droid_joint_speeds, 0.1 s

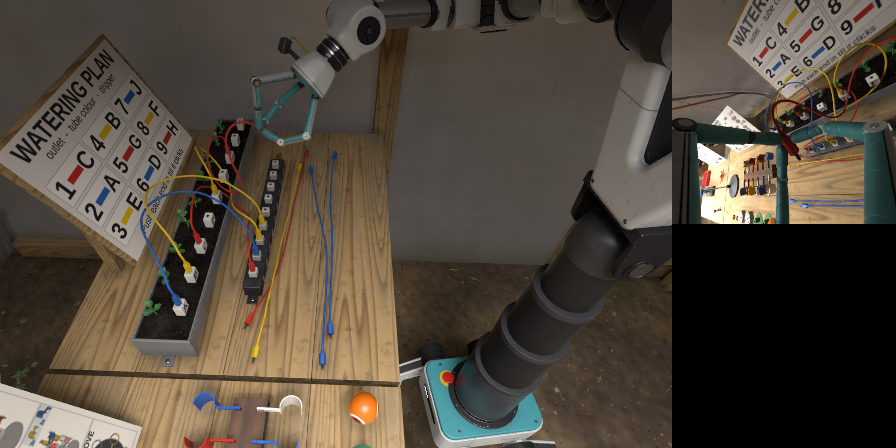R joints -12 64 7 114 -107 40 -10, 563 -309 313, 75 35 -56, -51 -23 -83, 9, tips 0 -9 165, 12 9 167, -9 3 165. Torso joints 528. Base. Camera 473 330 786, -8 -65 -76, -99 11 1

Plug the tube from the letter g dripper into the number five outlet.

[-0.29, -0.23, 0.06, -0.20, 0.10, -0.77, -0.87, 1.00, 0.000, 0.000, 0.000, 0.000, 0.000, 0.000, 0.000, 0.000, 0.000, 0.000, 0.000, 0.000, 0.00]
